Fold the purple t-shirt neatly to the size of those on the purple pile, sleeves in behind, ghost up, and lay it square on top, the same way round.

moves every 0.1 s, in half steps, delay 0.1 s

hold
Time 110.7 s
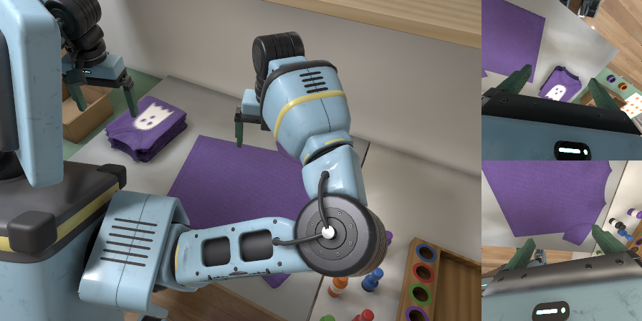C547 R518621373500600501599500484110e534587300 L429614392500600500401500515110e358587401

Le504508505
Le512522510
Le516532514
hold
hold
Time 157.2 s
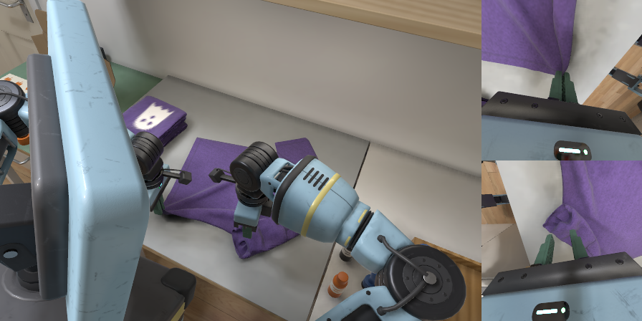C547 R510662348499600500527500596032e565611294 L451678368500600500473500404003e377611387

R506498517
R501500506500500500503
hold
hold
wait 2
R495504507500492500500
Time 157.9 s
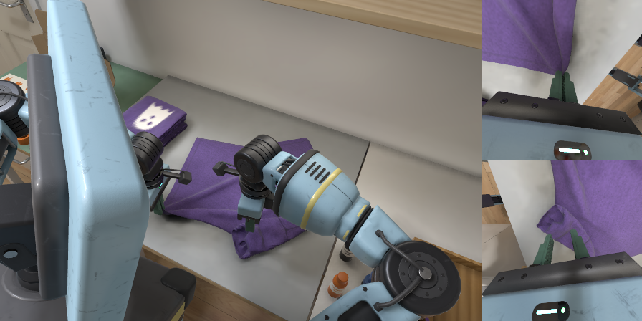C547 R511662351499600500527500596035e564611296 L451678368500600500473500404003e377611387

R486508513500482500500
R482512518500474500500
R480516519500470500500
R482522518500468500500e488504521
R483526515502466499497
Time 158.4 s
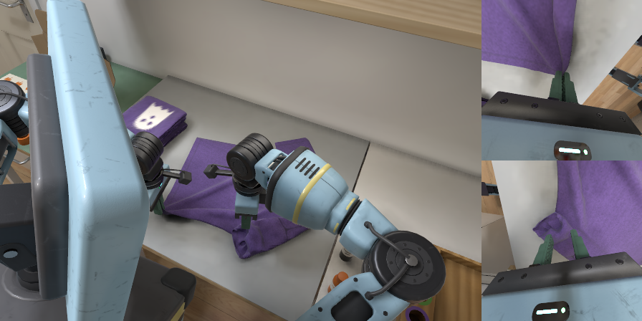C547 R508665355499600500507501600035e562612300 L451678368500600500473500404003e377611387

R486530513502466499500
R489532510500468500500
R495528507500474500500
R496524502500480500500
R498514501500488500500
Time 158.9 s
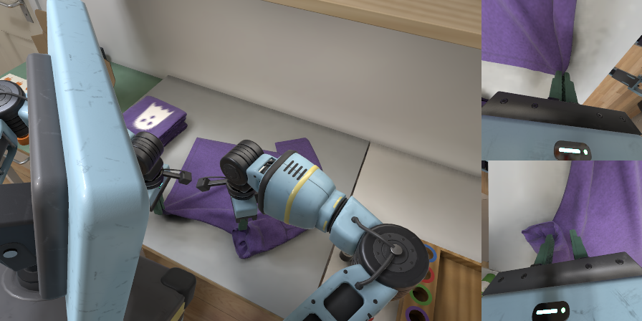C547 R505673358500600500479500598032e560616305 L451678368500600500473500404003e377611387

hold
hold
hold
R500506500
R499512498
R497518499
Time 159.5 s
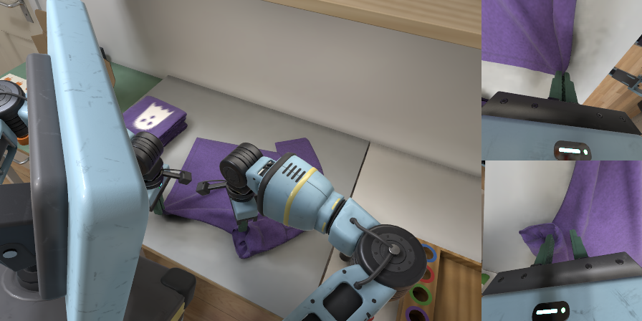C547 R505675358500600500476500597032e560617305 L451678368500600500473500404003e377610387

R498518501
R497518499
R499514498
R500508500
hold
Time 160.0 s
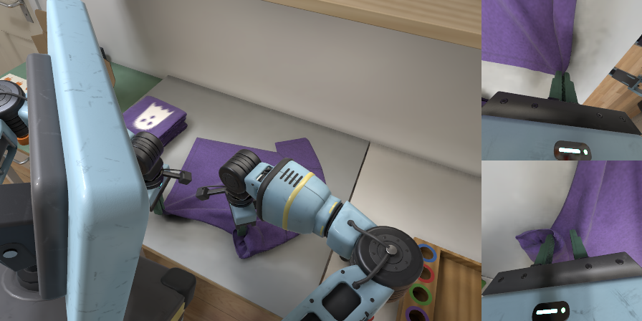C547 R504679358500600500476500597032e560620306 L451678368500600500473500404003e377610387

R500502500
R500500500500500500495
hold
hold
hold
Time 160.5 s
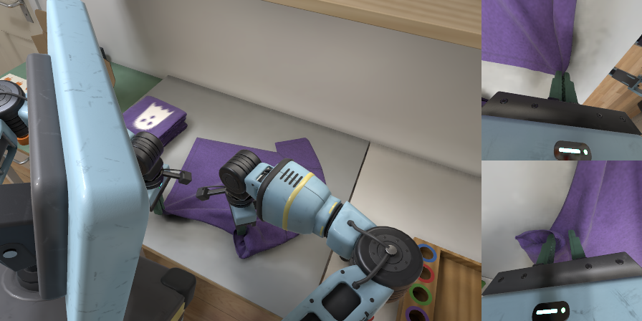C547 R504679358500600500476500597027e560620306 L451678368500600500473500404003e377610387

R500500500500500500495
hold
R500500500500500500497
hold
hold
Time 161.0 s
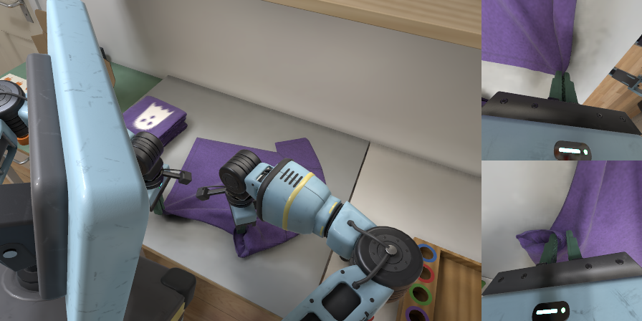C547 R504679358500600500476500597019e560620306 L451678368500600500473500404003e377610387

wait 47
R500500500500500500494
hold
hold
hold
R500500500500500500497
R500500500500500500497
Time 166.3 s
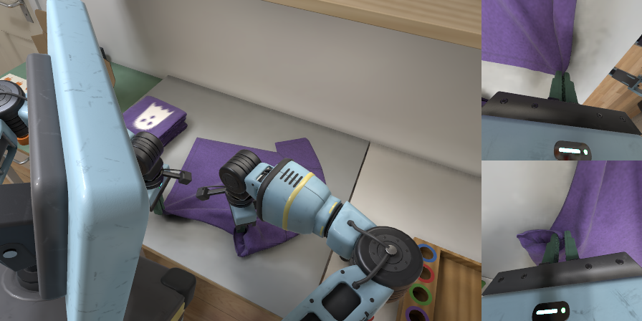C547 R504679358500600500476500597013e560620306 L451678368500600500473500404003e377610387

hold
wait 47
R500500500500500500497
hold
hold
R500500500500500500504
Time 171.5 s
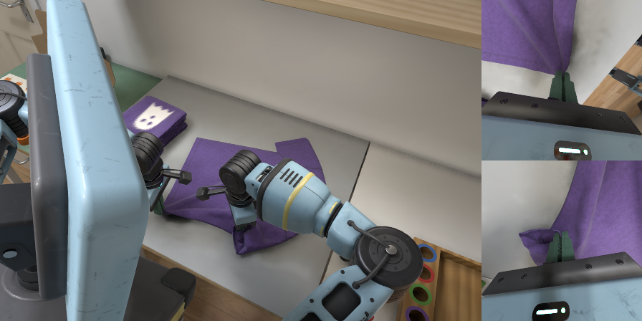C547 R504679358500600500476500597004e560620306 L451678368500600500473500404003e377610387

R500500500500500500495
hold
hold
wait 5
R509488487500504500500 L501496502
R518476473500508500500 L502490504
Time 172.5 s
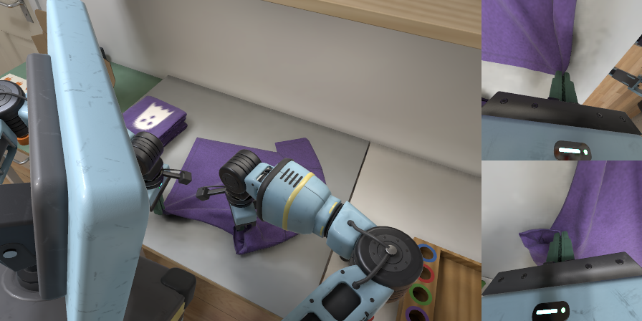C547 R504679358500600499476500597003e560620306 L451678368500600500473500404003e377610387

R525466465501512502500e524480457 L502486504
R527464464500514500500e522478458 L502486504
R532458464500514500500e521480456 L501484506e498488496
R535456467498516501500e520482455 L503484510e498486496
R538452473500518500500 L503482512
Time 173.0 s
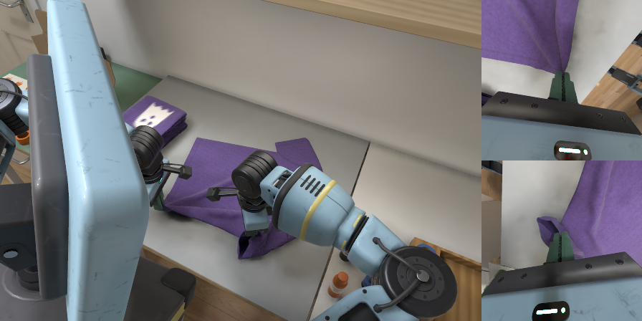C547 R512669349499600500488499599003e566615296 L451674370500600500473500404003e377609387

R539454479499520498500 L503484512
R540454487499520498500 L504484513
R539452494497520499500 L503486516
R539454503500520500500 L504488518
R537458513500520500500 L505488520
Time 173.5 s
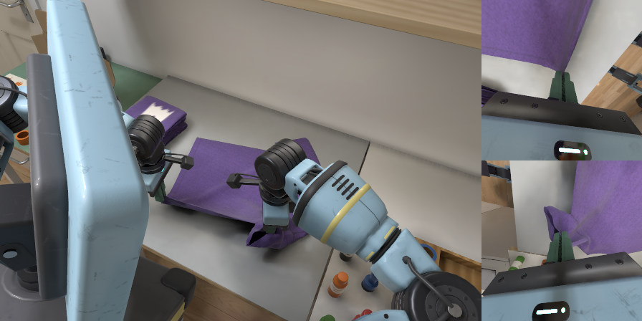C547 R522656344499600500506500600003e569611285 L452670373500600500473500404003e377607386

R537462520500518500500 L505488520
R534466524499516498500 L505490520
R531470527499516498500 L505494520
R530474530499514498500e489482514 L504496518
R526478530500512500500 L503496516
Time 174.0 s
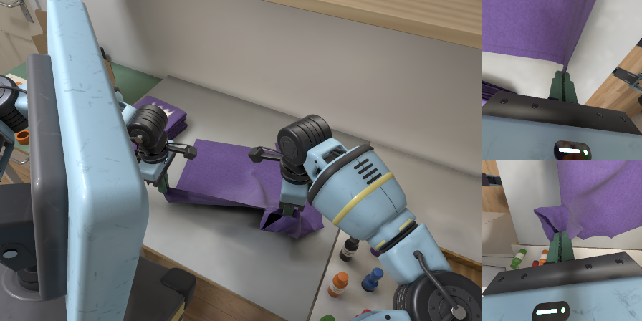C547 R531647350499600500522500598003e569609285 L454668379500600500473500404003e377607386

R519482526502510499500 L502496513
R512488516501506497500
L499500503
hold
hold
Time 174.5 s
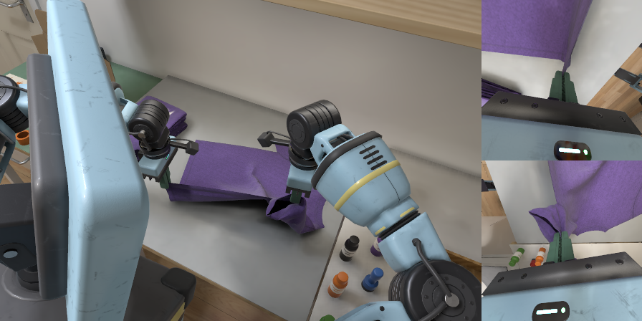C547 R534644355499600500527500596003e567606287 L455667381500600500473500404003e378607386

hold
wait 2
R497504504 L496502500
R494506505 L494502501
R488510508 L492504502
R485510510 L492504502
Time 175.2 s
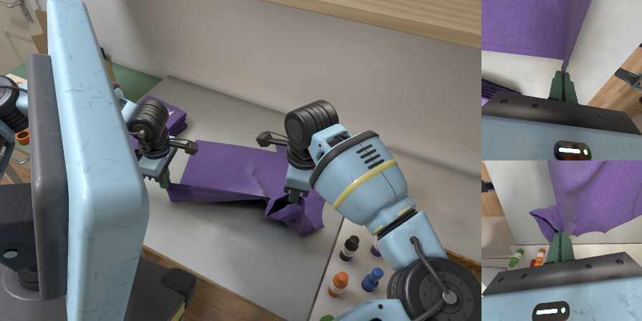C547 R533644356499600500527500596003e567606288 L454667381500600500473500404003e377607386

R483512511 L492502502
R483512511 L492502502
R483512511 L492502502
R483512511 L494502501
R487510509 L496500500
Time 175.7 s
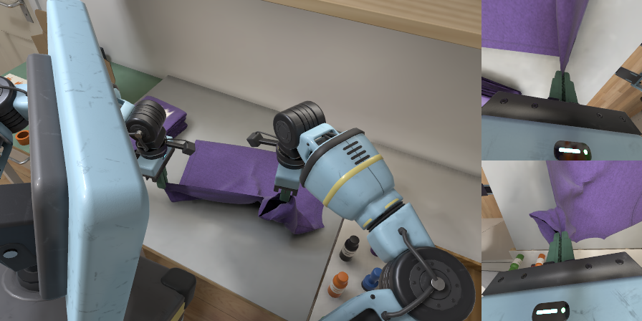C547 R529647359500600500527500596003e565607292 L452667381500600500473500404003e376607386

R490506507 L496500500
R494504505
R496502502
hold
hold
hold
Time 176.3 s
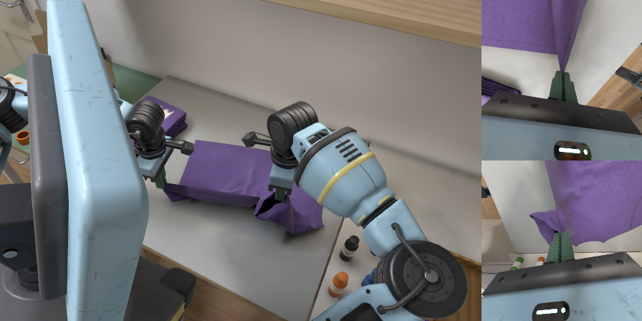C547 R527649360500600500527500596003e564607294 L452667381500600500473500404003e375607386

hold
R504500507500508500500 L502500504
R506502517500516500500 L505502506
R507504523500520500500e491494513 L506502508
R505506524500522500500e490490512 L507502510
R506506526500524500500e490498516 L509502509
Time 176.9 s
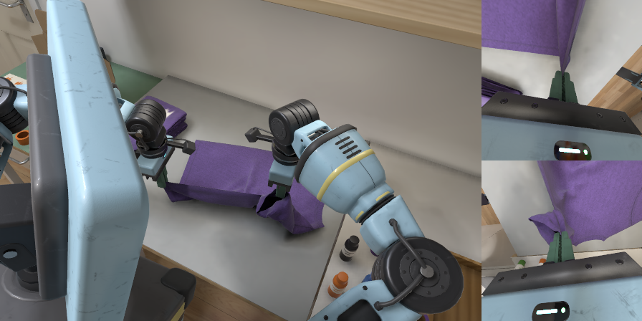C547 R528649363500600500536500593003e563607296 L452668382500600500473500404003e376607386

R507508528500526500500e489500519 L509504509
R510510530500530500500 L510504511
R509512531500532500500 L510506511
R509516531500532500500 L510506511
R509516531502534499500 L510506511
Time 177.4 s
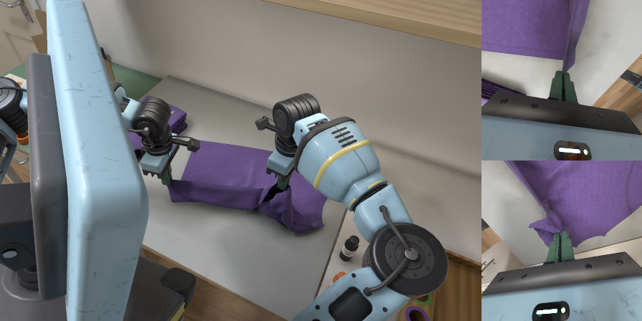C547 R530651371499600499559501581003e560607301 L455669385500600500473500404003e378608387

R508518530502534499500 L510506511
R507522528500534500500 L510508511
R507524528500534500500 L509510509
R507524528500534500500 L509510509
R505526524500534500500 L508510507
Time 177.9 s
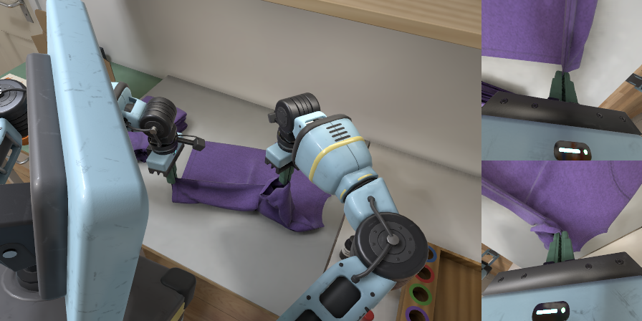C547 R532657379499600500581501558003e557609307 L457671388500600500473500404003e381610387

R505526520500532500500e489502514 L508510507
R504526518502530499500 L508510507e506500499
R504524518502528499500 L505510506
R505524515500526500500 L505508506502500499500
R504522513500524500500 L504508505
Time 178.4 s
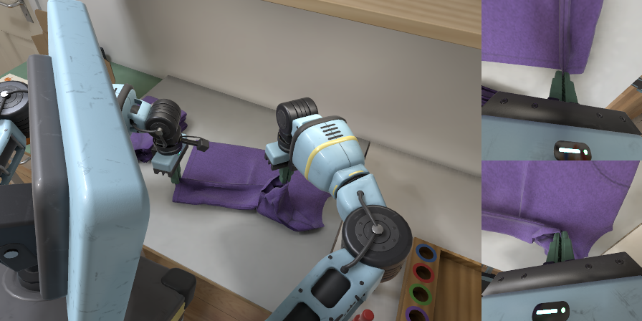C547 R534664384499600500595500532003e554611311 L459673390500600500473500404003e383611387

R503522510500520500500 L504508505
R502518508500516500500 L504508503
R502510504500510500500
hold
hold
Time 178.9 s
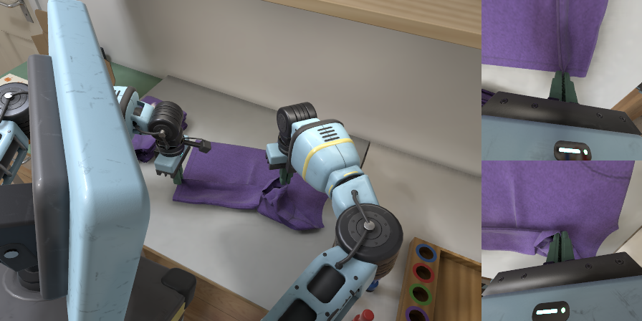C547 R535669387499600500599501516003e553614313 L460675391500600500473500404003e384612387

R500500500
hold
R500492500500496500500 L500496500
R499482498500490500500 L500490500
R498474496500486500500 L499488498
R498472492500486500500 L498488496
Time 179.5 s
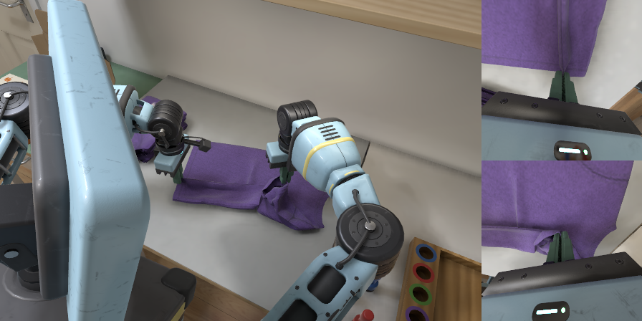C547 R535666387499600500598501521003e553613312 L460674391500600500473500404003e384611387

R498472487500484500500 L497488495
R497474484500482500500 L496488493
R494476478500482500500 L495488489
R493474472500480500500 L494488487
R491474464500478500500e516484474 L492488484
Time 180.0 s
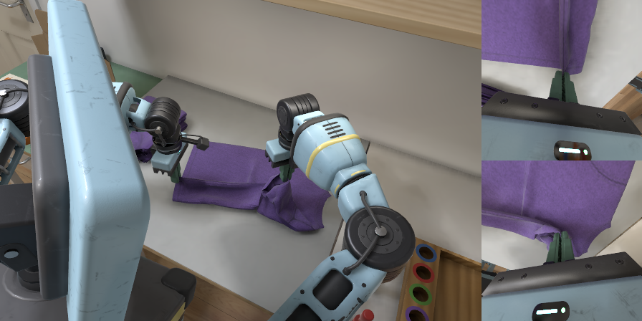C547 R533659382500600500593500536003e555610309 L459671389500600500473500404003e383610387

R488478457500478500500e518482469 L493488481
R487480451500478500500 L491490478
R487482446498476501500 L489492474
R486484440498474501500 L489492472
R484490435500474500500 L488494470498500501500
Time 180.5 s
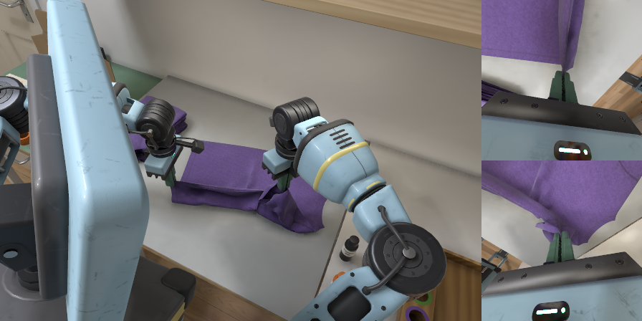C547 R530653370500600500583500555003e560607301 L457668383500600501473501404003e381607386

R483500433500474500500e524498455 L487498469
R482508431498474501500 L487502469
R483518433498474501500 L488508470
R484528435498474501500 L488512470
R485534438498476501500 L489516472
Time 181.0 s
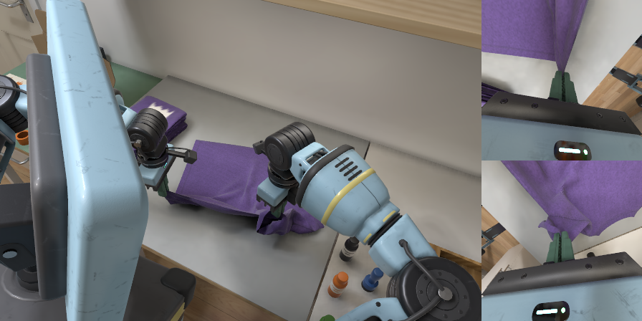C547 R525656351500600500568500574003e567608289 L454668375500600500473500404003e378606386

R484536441500476500500 L489516474
R486536449500476500500e514512469 L489516477
R489536454500476500500 L489516478
R490534461498478501500 L492516484
R490534467498480501500 L496516487
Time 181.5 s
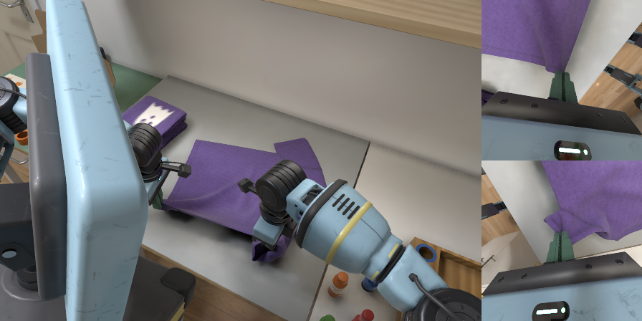C547 R521665337500600500549500587003e571613280 L451673368500600500473500404003e377608386

R493534477500480500500 L497516488
R495532480500482500500 L496516491e502498499
R497530486500484500500 L496514493e502498499
R497528490500484500500 L497512495
R499526494500486500500 L499512498
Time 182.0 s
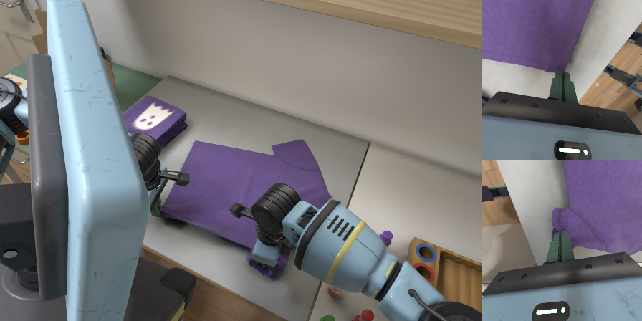C547 R520674332500600500534500594003e573617277 L450677366500600500473500404003e377608387

R498524496500488500500 L500512500
R499514498
hold
hold
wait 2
R501502497500500500510
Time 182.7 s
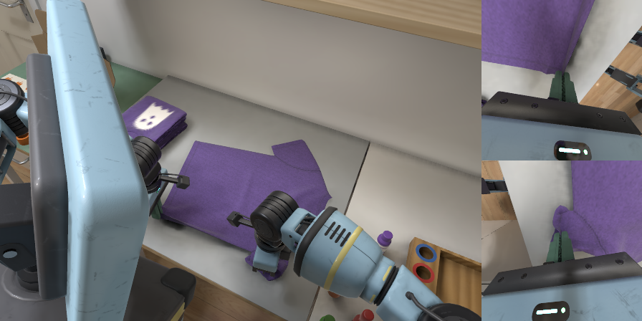C547 R520678331500600500528500596003e573620276 L450679365500600500473500404003e377609387

R501502493500500500513
R500502491
R500500491500500500507
R501500493
R501500493500500500508
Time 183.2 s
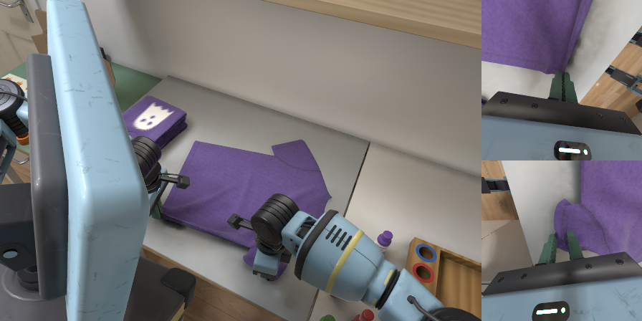C547 R520679329500600500528500596023e574620275 L450679365500600500473500404003e377609387

R500500491
R500498491500500500497
R501490493500500500490
R504480494
R506472495500500500509
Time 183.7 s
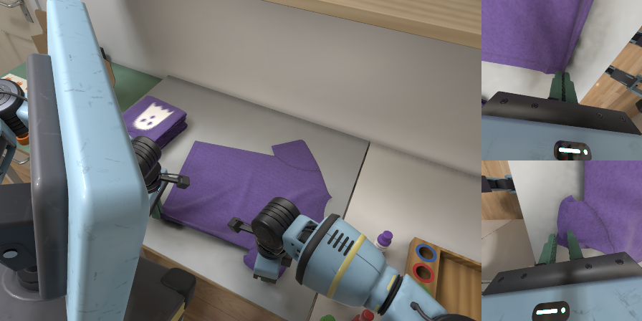C547 R520678327500600500528500596021e574620273 L450679366500600500473500404003e377609387

R506466495e499484489
R506464495e500480487
R508466494
R506470495
R505476496
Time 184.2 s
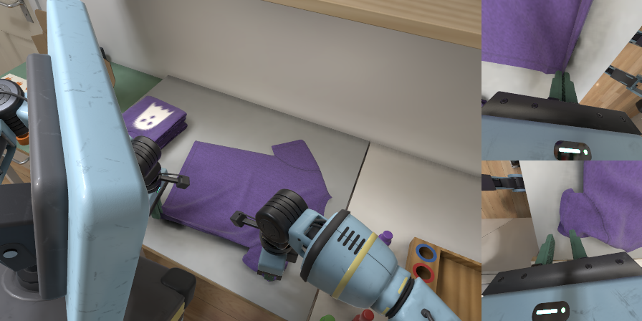C547 R522669326500600500528500596030e574616269 L450679366500600500473500404003e377609387

R503486496
hold
R500500500
hold
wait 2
R502510499500500500495
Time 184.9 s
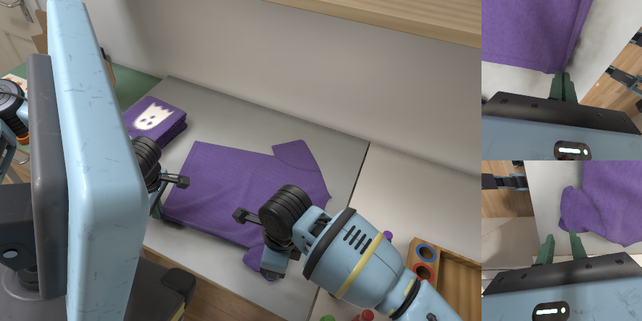C547 R522666325500600500528500596030e574615268 L450679366500600500473500404003e377609387

R501520497500500500485
R502528495
R502532495500500500493
R502536495
R502534495500500500495
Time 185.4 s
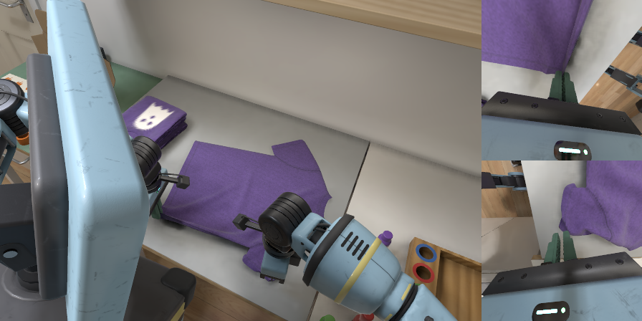C547 R523671324500600500528500596005e575618268 L450679365500600500473500404003e377609387

R503530496
R503524496
R501522497
R499518498
R500514500
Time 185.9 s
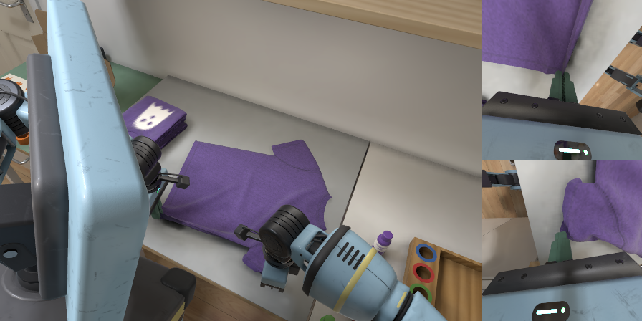C547 R523679323500600500528500596000e575622267 L450679365500600500473500404003e377609387

R500512500
hold
hold
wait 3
R500506496
R501506493
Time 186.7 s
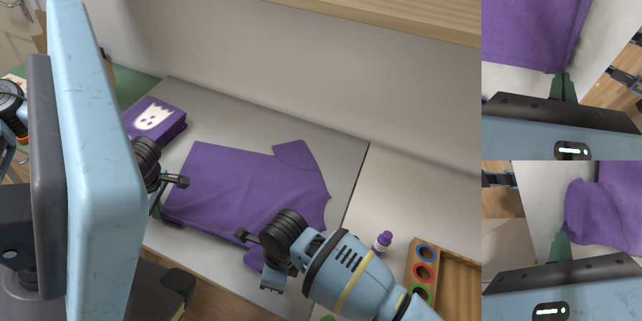C547 R523681323500600500528500596000e575622267 L450679365500600500473500404003e377609387

R500504487
R498504483 L500500500
R500504482
R500504482
R499504480e498496487
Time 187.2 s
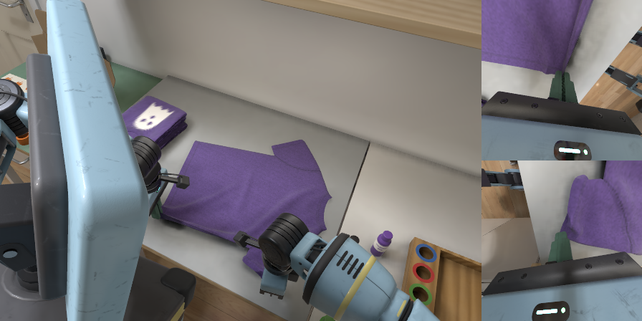C547 R523681321500600501528499596000e576623264 L450679366500600500473500404003e377610387

R499504480
R500504482
R501504484
R501504484
R500504487498500501510
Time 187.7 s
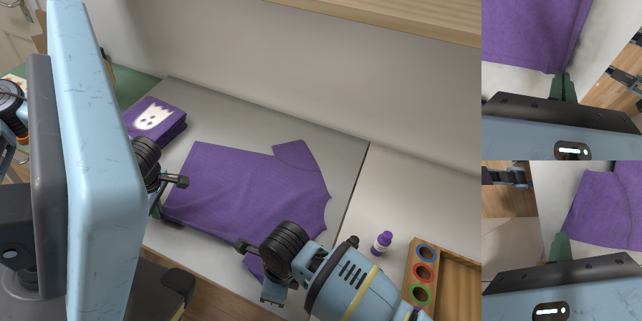C547 R523681317500600501528499596000e576623261 L450679366500600500473500404003e377610387

R499496494498498501508
R501486497497498499513
R502476504499500498500
R500470504500500500508
R500468504500500500500
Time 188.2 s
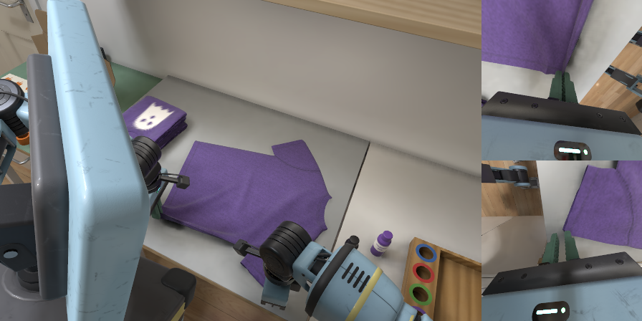C547 R523678315500600500527500596013e576622259 L450679366500600500473500404003e377610387

R500468504500500500505
R502472504
R502478504
R501488502
hold
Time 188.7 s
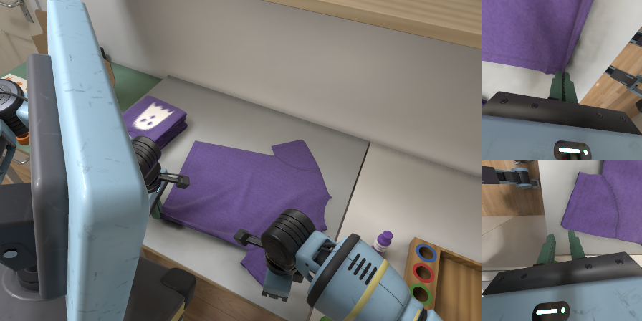C547 R523670316499600500527500596026e576619260 L450679366500600500473500404003e377610387

hold
R498512505
R497522513
R496530520
R494532521500500500503
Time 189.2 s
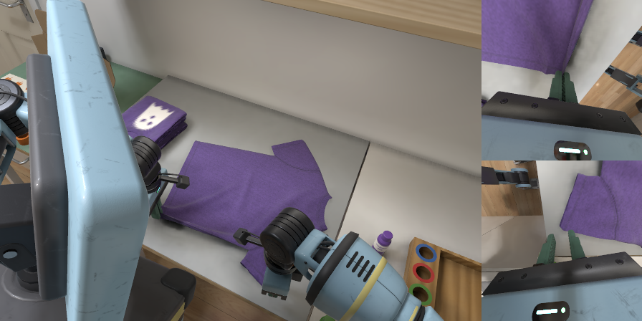C547 R523672318500600500527500596026e576620262 L450679365500600500473500404003e377610387

R496532520e499502521
R497526517
R497518508
R499514503
R500512500500500500497
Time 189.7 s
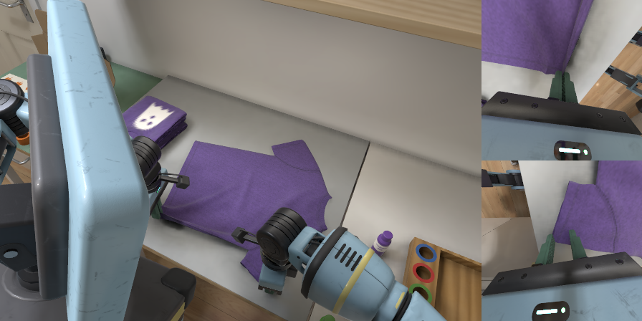C547 R522679322500600500527500596029e575621267 L450679366500600500473500404003e377610387

R500508500500500500496
R500506500
hold
hold
R500506500500500500497
R501506502500500500504
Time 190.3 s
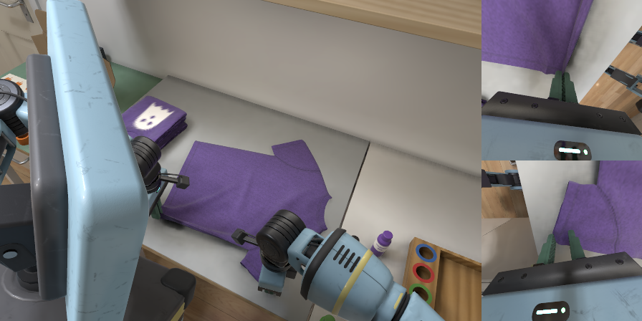C547 R522681322500600500527500596023e575622267 L450679365500600500473500404003e377610387

R502506504
R503506505500500500504
R503506505
R503506505500500500506
R503506505
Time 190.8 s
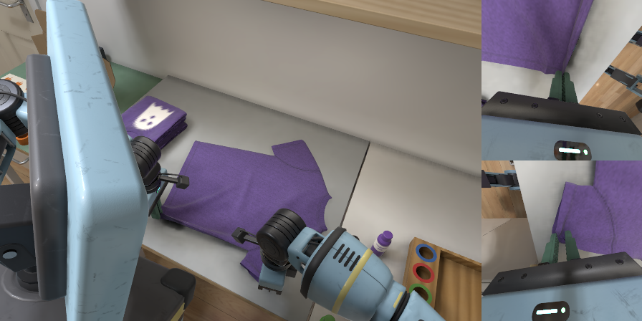C547 R522681323500600500527500596012e575622267 L450679365500600500473500404003e377610387

R503506505500500500506
R504506507
R504506507500500500504
hold
R503506505500500500490
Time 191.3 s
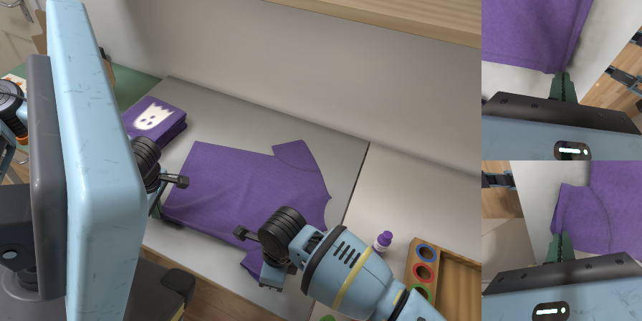C547 R523681324500600500527500596004e575622268 L450679365500600500473500404003e377610387

hold
R502506504
hold
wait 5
R502490504 L502494504
R502474504 L505488506
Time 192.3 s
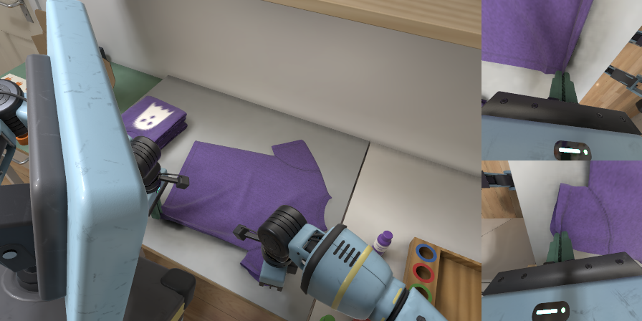C547 R523681325500600500527500596002e575622269 L450678365500600500473500404003e377610387

R503466505 L504486509
R503464510 L504486507
R505462515 L503486510
R506462522 L503486512
R508462525e491474518 L503484512
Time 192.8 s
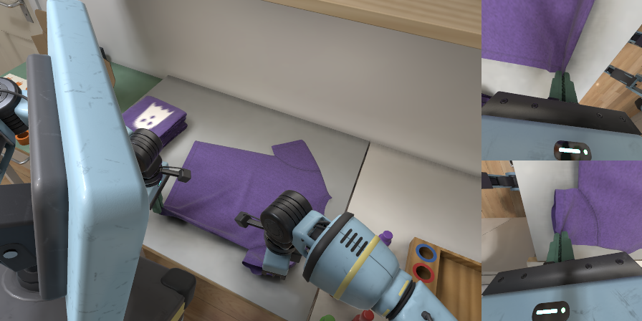C547 R524671328499600500527500596002e575619269 L451675368500600500473500404003e377608387

R508462530e492476520 L504484513
R510460535e491478522 L503484516
R510462539e491484527 L504486518
R512462543e488482530 L506484517
R513462545 L507484519
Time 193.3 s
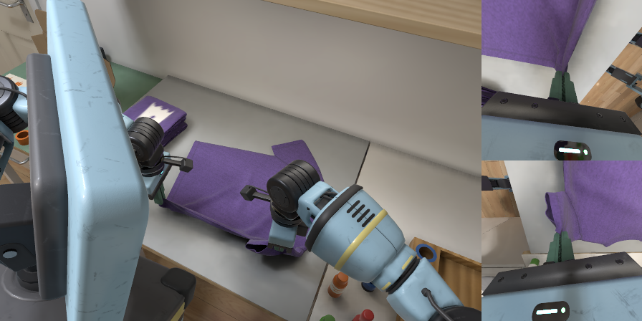C547 R526660337499600500527500596002e573613275 L452670372500600500473500404003e377607386

R515462548 L506484522
R515466553 L505488524
R516472559 L508490525
R517478563 L509494527
R519488566 L510498529
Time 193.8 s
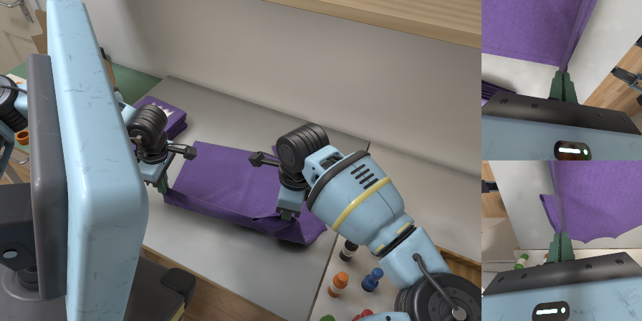C547 R530651351499600500527500596002e569609284 L454667378500600500473500404003e377606386

R517498567e476490547 L507502528502500499500
R516510565 L506506526
R517518561 L508510525
R517526556 L509512522
R516528550 L507512519
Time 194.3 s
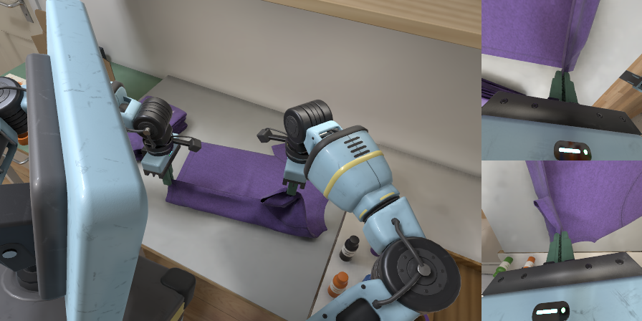C547 R535653368499600500527500596002e564609296 L456668385500600500473500404003e379608386

R512532543 L504512518
R510530539 L503512516
R509530536 L504512513
R507528532499500498500 L504512513
R507528528e485508523 L503512512
